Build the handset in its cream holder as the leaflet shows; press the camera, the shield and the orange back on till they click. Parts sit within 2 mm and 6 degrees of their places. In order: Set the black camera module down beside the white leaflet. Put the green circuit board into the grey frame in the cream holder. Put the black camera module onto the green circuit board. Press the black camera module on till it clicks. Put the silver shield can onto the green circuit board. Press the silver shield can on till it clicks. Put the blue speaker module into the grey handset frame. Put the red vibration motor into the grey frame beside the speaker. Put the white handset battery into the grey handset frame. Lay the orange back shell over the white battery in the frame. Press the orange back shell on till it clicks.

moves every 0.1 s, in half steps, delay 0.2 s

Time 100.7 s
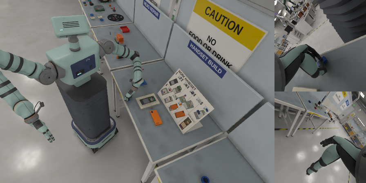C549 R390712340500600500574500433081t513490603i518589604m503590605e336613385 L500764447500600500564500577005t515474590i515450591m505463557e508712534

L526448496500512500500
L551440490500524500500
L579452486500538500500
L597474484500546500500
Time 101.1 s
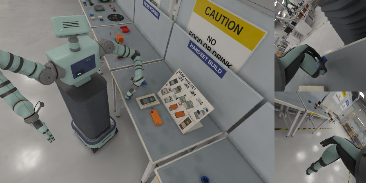C549 R390712340500600500574500433081t513490603i518589604m503590605e336613385 L504755446500600500569500573005t515474590i515450592m505463556e513707531

L591498483500544500500
L571518488500538500500
L542528494500524498500
L518528500501512498500
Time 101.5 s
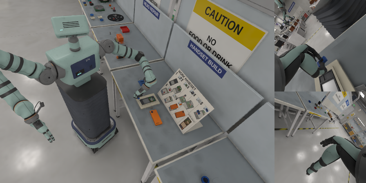C549 R391712339500600500574500433081t513490603i518589604m503590605e336613385 L522751443499600500586501551005t515474590i515450592m505463556e519703520

L504516501
L500504502
L499500502500500498500
hold
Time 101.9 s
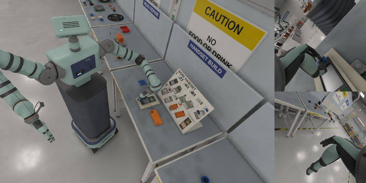C549 R390712340500600500574500433081t513490603i518589604m503590605e336613385 L528757442499600500592500540005t515474590i515450592m505463556e519705513

hold
L498502500
L498506500501502498500
L499508502
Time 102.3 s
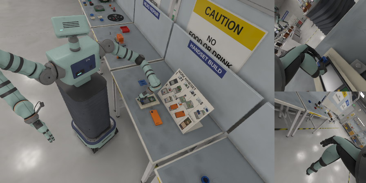C549 R390712339500600500574500433081t513490603i518589604m503590605e336613385 L528757442500600500592500539005t515474590i515450592m505463556e519705513

L499508502
hold
L498502500
hold
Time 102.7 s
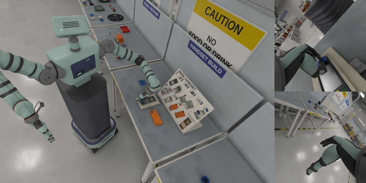C549 R390712339500600500574500433081t513490603i518589604m503590605e336613385 L528759442501600501592499539005t515474590i515450592m505463556e519706512

hold
hold
Lt500499500i501502500
Lt500501500i500501500
Li500499500
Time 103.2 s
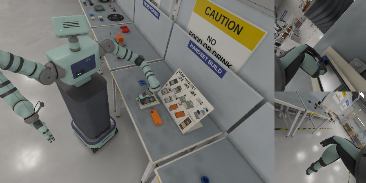C549 R390712339500600500574500433081t513490603i518589604m503590605e336613385 L528760442501600501592499539005t515474590i515450592m505463556e519707512

Lt500502500i500498500
Lt500502500i500497500
Lt500503500i500497500
Li499496500m500500502
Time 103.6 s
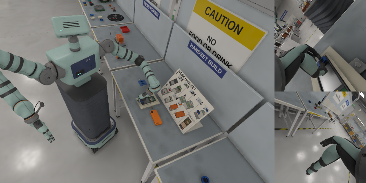C549 R390712339500600500574500433081t513490603i518589604m503590605e336613385 L528760442501600501592499539008t515476590i515448592m505463556e519707512

Lt499500500m500500504
Lm500500505
hold
Lm500500502
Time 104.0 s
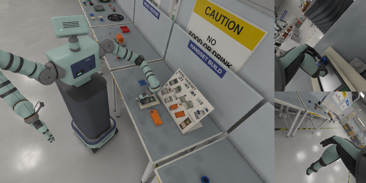C549 R390712339500600500574500433081t513490603i518589604m503590605e336613385 L528760442501600501592499539011t515478590i514445592m505463559e519707512

Lm500500501
Lm500500501
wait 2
L499478504t500501500i500499499
L501458512500502500500
L502448545500508500500i500499500
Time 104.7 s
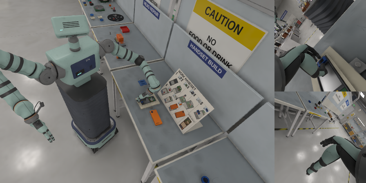C549 R390712339500600500574500433081t513490603i518589604m503590605e336613385 L528760442501600501592499539011t514477590i514444592m505464562e519707512

L502446582500518500500
L505456610500526500500
L506468622500530502500
L507476628500532502500
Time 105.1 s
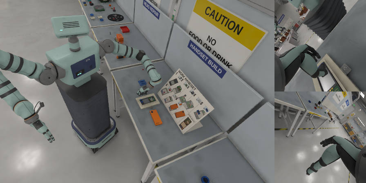C549 R390712339500600500574500433081t513490603i518589604m503590605e336613385 L528749454502600500595498530012t514478590i514443592m505463562e520699521

L507484630500532502500
L507488630502532501500
L505492630502532501500
L505496630502532501500e465456561
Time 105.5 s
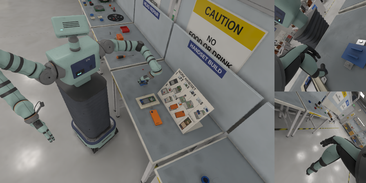C549 R391712340500600500574500433081t513490603i518589604m503590605e336613385 L530745481501600499600499507012t514478590i514443592m505463562e517689539

L505500630502534501500
L505504630500534502500
L505506630502534500500
L505512630502534500500
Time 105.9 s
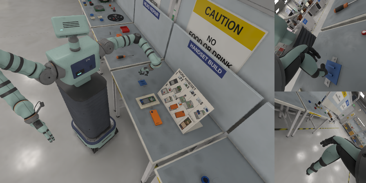C549 R391712340500600500574500433081t513490603i518589604m503590605e336613385 L532745513500600499598500479012t514478590i514443592m505463562e508675554

L505518628502534500500
L504522614502534500500
L504528596502530500500
L503532565502520500500
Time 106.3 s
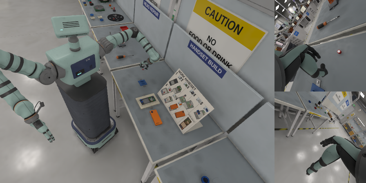C549 R391712340500600500574500433081t513490603i518589604m503590605e336613384 L533748537500600499591499458012t514478590i514443592m505463562e503669560

L500530537502512500500
L500518516
hold
hold
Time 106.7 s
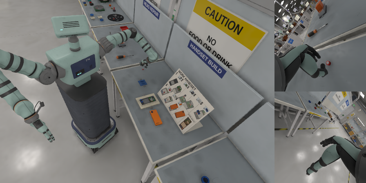C549 R391712340500600500574500433081t513490603i518589604m503590605e336613384 L534755549500600499584500447012t514478590i514443592m505463562e499672563

hold
hold
L496510501
L496524501
L499528502
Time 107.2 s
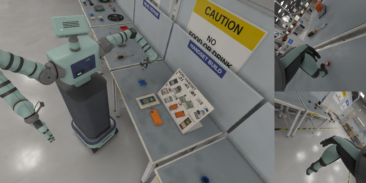C549 R390712340500600500574500433081t513490603i518589604m503590605e336613385 L534757549500600500584500446012t514478590i514443592m505463562e499674563

L499526502
L498518500
L498508499
hold
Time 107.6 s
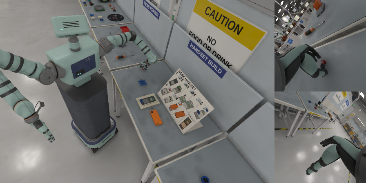C549 R391712340500600500574500433081t513490603i518589604m503590605e336613385 L533763550500600500584500446012t514478590i514443592m505463562e498681563

L498498500
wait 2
Lt500497500i500503500
Lt501495500i501505500
Li501505500
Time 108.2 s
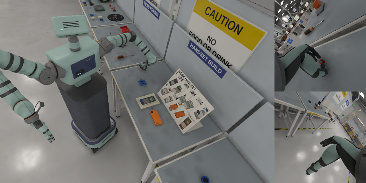C549 R391712340500600500574500433081t513490603i518589604m503590605e336613385 L534763550500600500584500446012t514478590i514443592m505463562e498681563

Lt500497500i500505500
Li500505500
Lt500499500i501505500
Lt500503500i500501499
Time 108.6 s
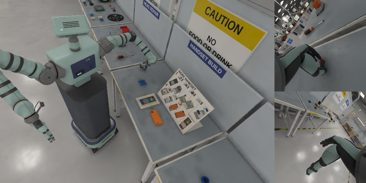C549 R391712340500600500574500433081t513490603i518589604m503590605e336613385 L534763550500600500584500446004t515473590i515449592m505463562e498681563

Lt500500499i500502498m500500499
Lt500498498i500502498m500500497
Lt500497499i500503499
Lm500500497
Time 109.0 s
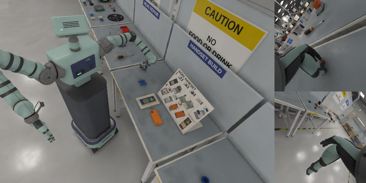C549 R390712340500600500574500433081t513490603i518589604m503590605e336613385 L534763550500600500584500446005t515475590i515451591m505463562e498681563

Lt500499500m500500497
hold
L498494499
L499482494
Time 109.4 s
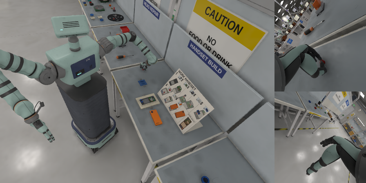C549 R390712340500600500574500433081t513490603i518589604m503590605e336613385 L534763550500600500584500446004t515474590i515451591m505463557e498681563

L498466484t500497499
L496454458500492500500
L496448431502484500500
L497452406502478500500
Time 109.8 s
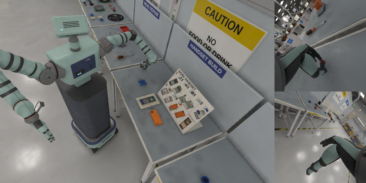C549 R391712340500600500574500433081t513490603i518589604m503590605e336613385 L533757545500600500586500448004t514474591i515452591m505463557e500676562

L495460388500472500500
L495470380498470500500
L496476378500470500500t501496499i501504499
L496482378500470500500m500500499
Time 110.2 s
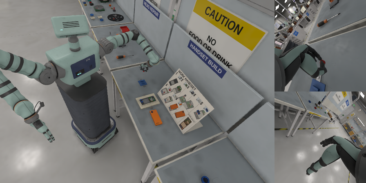C549 R391712340500600500574500433081t513490603i518589604m503590605e336613384 L533749522501600501594500466004t514474591i515452591m505463557e507675556

L494486378498470500500i501504498
L494488376498470500500t500496498
L496492376500470500500m500499499
L496496374500470500500
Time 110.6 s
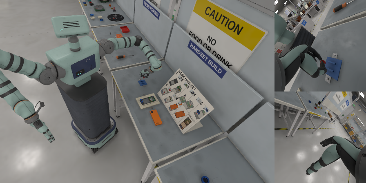C549 R391712340500600500574500433081t513490603i518589604m503590605e336613385 L532747499501600502599500485004t515474591i516452592m505463556e513681548

L496500374500470500500
L496504376500470500500
L494506376498470500500
L494512378498468499500
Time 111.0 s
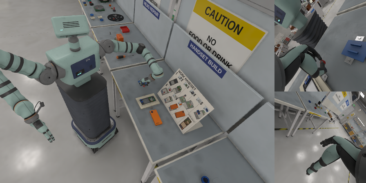C549 R391712340500600500574500433081t513490603i518589604m503590605e336613385 L532747468499600504600500510005t515474591i516452592m505462555e521692528

L496518384500468498500
L496522400500472498500
L496526421500476498500
L496528448498482499500
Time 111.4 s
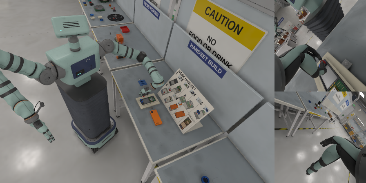C549 R390712339500600500574500433081t513490603i518589604m503590605e336613385 L531750446499600504596500529005t515474591i516452592m505462555e522698514

L498526472
L497516488
L498504499500498500500i500503499
Lt501497499m500501501
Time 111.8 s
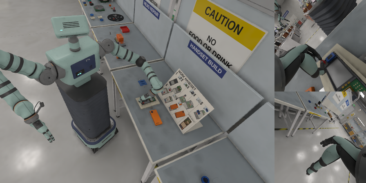C549 R390712339500600500574500433081t513490603i518589604m503590605e336613385 L531757435499600503592500539005t515474591i516452592m505462555e521704504

L500496502500500498500
L500496500
hold
hold
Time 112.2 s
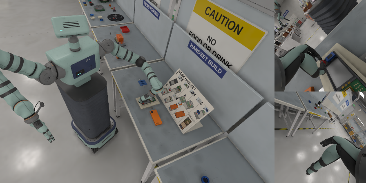C549 R390712339500600500574500433081t513490603i518589604m503590605e336613385 L531757435499600503592499539004t515475591i515452592m505463556e521704504

hold
L496502501498500500500
L494506501
L495506503
L497506503
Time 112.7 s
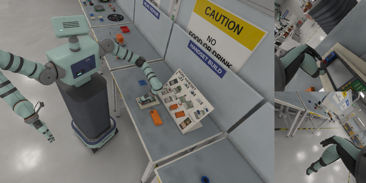C549 R390712339500600500574500433081t513490603i518589604m503590605e336613385 L530758435499600502592500539004t515475591i515452592m505463556e521705504

L499504502
L500502502
hold
hold
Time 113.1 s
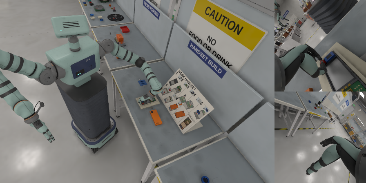C549 R390712340500600500574500433081t513490603i518589604m503590605e336613385 L530759435499600502592500540004t515475591i515452592m505463556e520705504

hold
L500498502t500496498i501503498
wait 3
Lt499498499i500502499
Lt500499500i500501500
Lt500501500i500499500
Lt500502500i500498500
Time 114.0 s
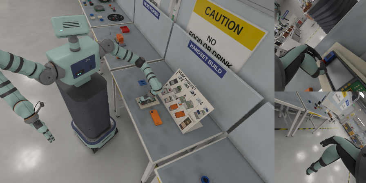C549 R390712339500600500574500433081t513490603i518589604m503590605e336613385 L530759435499600502592500540004t515474591i516451592m505463556e520705504

Lt500503500i500497500
Lt500504500i500495500m500500501
Li499494500m500500503
Lt499501500m500500504
Lm500500504
Lm500500503
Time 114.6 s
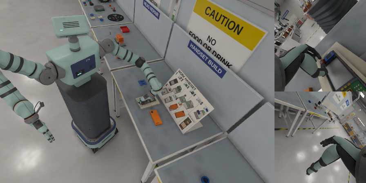C549 R390712339500600500574500433081t513490603i518589604m503590605e336613385 L530759435499600503592500539011t515478590i515447592m505464557e520705504

L500494502m500500502
L505488503
L511486504498500499500
L520494506496500499500
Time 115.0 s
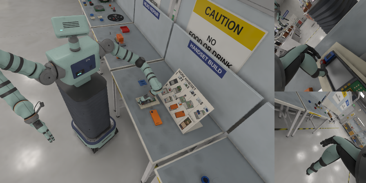C549 R390712339500600500574500433081t513490603i518589604m503590605e336613385 L530758435499600502592500539012t514478590i515444592m505464562e521705504

L520502506496500499500
L511506504
L502508501
L499510502
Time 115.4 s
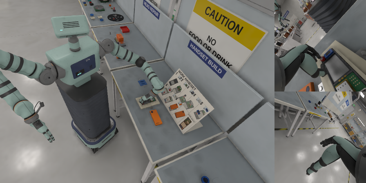C549 R390712340500600500574500433081t513490603i518589604m503590605e336613385 L534758436499600500592500539012t514478590i515444592m505464562e521704504

L499512502
L500516502i499498502
L500514502
hold
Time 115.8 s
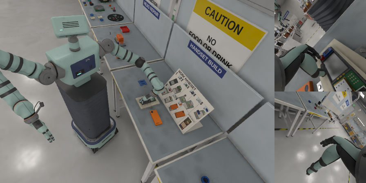C549 R390712339500600500574500433081t513490603i518589604m503590605e336613385 L534759436499600500592501540011t514478590i515445589m505464562e520705503

L501510504i499496504
L501500504i499496505
L501492504
L500486502i498496504
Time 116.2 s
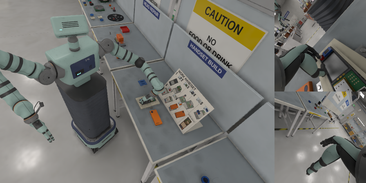C549 R390713339500600500574500433081t513490603i518589604m503590605e336613384 L534759436499600500592501540011t514478590i515445589m505464562e520705503

L499484502
Li499499500
Li500502498
Li501502498
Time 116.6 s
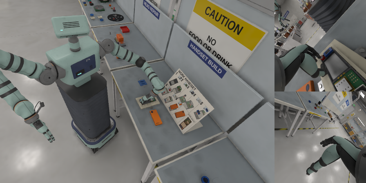C549 R391712339500600500574500433081t513490603i518589604m503590605e336613385 L535757436500600500592500539013t514478590i514441594m505464562e521704504

hold
L499492504i500501499
L500476510
L503464524500492500500
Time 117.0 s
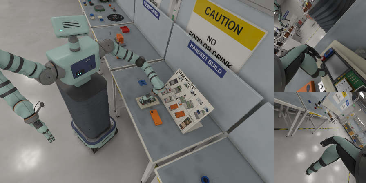C549 R390712339500600500574500433081t513490603i518589604m503590605e336613385 L534757436500600500592500539012t514478590i514443592m505464562e521704504

L509460547500472500500
L515464564500454500500
L521472575500444500500
L529476580500440500500
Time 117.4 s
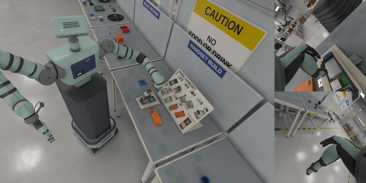C549 R390712339500600501574500433081t513490603i518589604m503590605e336613385 L536750443500600500585500552012t514478590i514444591m505464562e522701513

L534480578498438500500
L538484577500436500500
L541488579500438502500
L543490578500438500500
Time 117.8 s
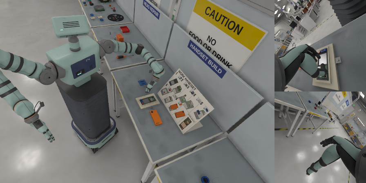C549 R391712340500600500574500433081t513490603i518589604m503590605e336613385 L543745461500600500552500585012t514478590i514444591m505464562e517694535

L549490577500438500500
L550492577500438500500
L554494576500438500500
L558494573500438500500
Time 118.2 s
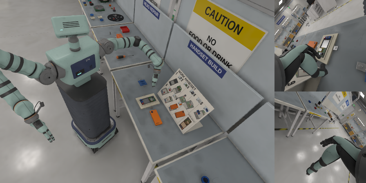C549 R390712340500600500574500433081t513490603i518589604m503590605e336613385 L555744480500600500501500600012t514478590i514444591m505464562e508682553

L561496570500436498500
L563498570501436498500
L565498567502438500500e502464500
L566500565502438500500
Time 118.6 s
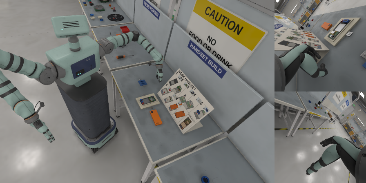C549 R391712340500600500574500433081t513490603i518589604m503590605e336613384 L567743494500600500460500592012t514478590i514444591m505464562e506676557

L568502562501438498500
L569504560500436498500
L570508556500436500500
L567510548502440500500
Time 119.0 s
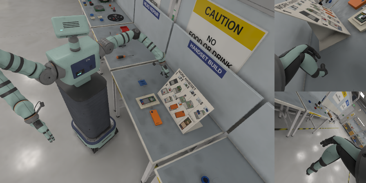C549 R391712340500600500574500433081t513490603i518589604m503590605e336613385 L584744509499600499419500558012t514478590i514444591m505464562e507671555

L556510538501446498500
L546512528501456498500
L531514519504470499500
L519512510502484500500
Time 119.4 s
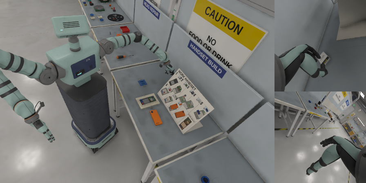C549 R391712340500600500574500433081t513490603i518589604m503590605e336613385 L597747518500600499402500521012t514478590i514444591m505464562e511676550

L507506503
L500500500
L498498500502500500500
hold
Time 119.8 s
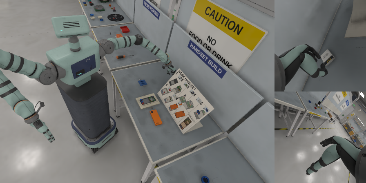C549 R391712340500600500574500433081t513490603i518589604m503590605e336613385 L600750520500600499401500514012t514478590i514444591m505464562e512679548

L498496499
Li500500501
Lt500504505i499494507m499500507
Lt500514512i500483513m499492525
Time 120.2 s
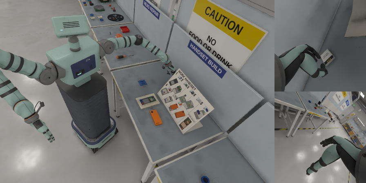C549 R391712340500600500574500433081t513490603i518589604m503590605e336613385 L600750520500600500401500514012t514478590i514444591m505464562e513680548

Lt500525514i502473512m498468540
Lt499526508i502476505m499449535
Lt498520501i502486500m499454519
Li503495499m500475503
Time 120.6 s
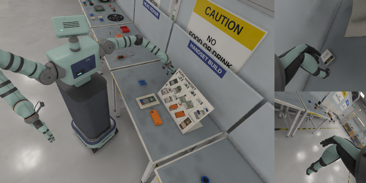C549 R391712340500600500574500433081t513490603i518589604m503590605e336613385 L600750520500600500401500514061t514500605i515416606m504438602e513679548

Lm500490499
hold
hold
L509494496t500496501i500506501m500505500
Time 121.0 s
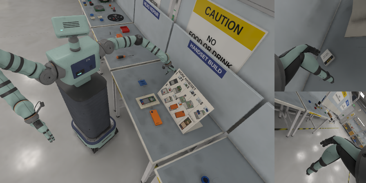C549 R391712340500600500574500433081t513490603i518589604m503590605e336613385 L600750520500600500401500514081t512510603i518412605m504412605e513680548

L525494492m500505500
L537502490t500492501i500506500m500505500
L542514488500500498500i500503500m500505500
L533530490t500493501i500503500m500502500
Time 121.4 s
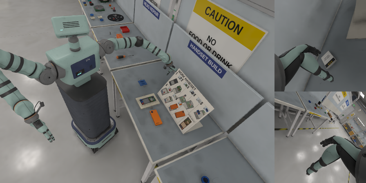C549 R390712340500600500574500433081t513490603i518589604m503590605e336613385 L604749519500600500401500514078t512507604i518417606m504415605e514682546

L519542494t501479501i499513501m500508500
L507540496t500496500i500503500m500502500
L500530500t500504499i500497500
L498516500
